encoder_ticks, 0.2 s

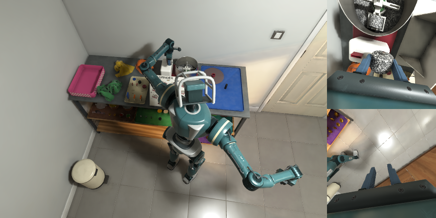R joints 81 120 -98 89 -85 74 -37, 150 -675 149, 0 0 -100, 10 -99 0, 33. L joints 80 79 -70 81 86 -101 -54, 423 540 256, -2 0 -100, -82 -57 1, 55. Torso joints 494. Base. Camera -551 -344 1578, 36 38 -85, 67 -74 -4
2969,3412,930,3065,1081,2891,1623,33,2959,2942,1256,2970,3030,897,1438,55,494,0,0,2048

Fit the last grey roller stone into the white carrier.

2969,3412,930,3064,1081,2890,1622,33,2986,2843,1269,2928,3006,862,1489,45,494,0,0,2048
